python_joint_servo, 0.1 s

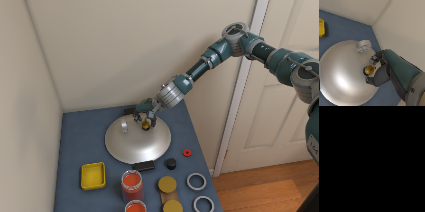R joints 55 77 -79 104 36 -63 89, 502 -427 87, 1 1 -100, 73 -68 0, 46, tips 15 16 124, 24 78 125, 6 78 125, -10 40 66, -22 39 60. Torso joints 772. Base. Camera 584 342 944, -13 -70 -70, -98 18 0
arm.servo_j([0.960, 1.338, -1.378, 1.816, 0.630, -1.097, 1.555])
arm.gripper.move(0.046)
arm.move_thumb(0.015, 0.016, 0.124)
arm.move_index(0.024, 0.078, 0.125)
arm.move_middle(0.006, 0.078, 0.125)
arm.move_ring(-0.010, 0.040, 0.066)
arm.move_little(-0.022, 0.039, 0.060)
torso.move(0.772)
base.move(0.000, 0.000, 0.000)

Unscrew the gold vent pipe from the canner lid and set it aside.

arm.servo_j([0.991, 1.188, -1.349, 1.729, 0.683, -1.490, 1.939])
arm.move_little(-0.021, 0.039, 0.060)
